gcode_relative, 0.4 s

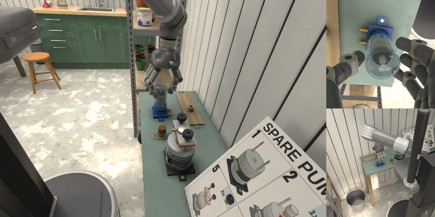R 546 123 127, -7 -1 -100, -100 -4 7, 61, tips 0 -40 176, 30 33 177, 0 45 179, -30 33 177. Base. Camera 394 -486 481, 21 78 -59, 97 -22 6

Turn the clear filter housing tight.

G91 G1 X-2.1 Y2.6 Z-0.5 A0.0 B-0.4 C46.5 S68.4
M100 (thumb) 0.0 1.0 0.0
M100 (middle) 0.0 -5.8 0.0
M100 (ring) 0.0 1.6 0.0
